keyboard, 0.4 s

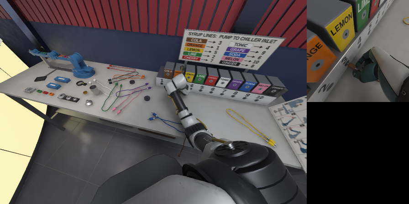R 223 560 604, -22 81 54, 96 26 0, 2, tips 15 37 124, 15 64 125, 6 43 75, -10 40 66, -22 39 60. Base. Head -25 48. Camera 600, 1 76 64, 100 -1 0

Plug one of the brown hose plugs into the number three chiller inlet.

> x2 thumb 1 11 -4 index 1 -11 -3 middle 0 0 -3 ring 0 0 -3 little 1 1 -2
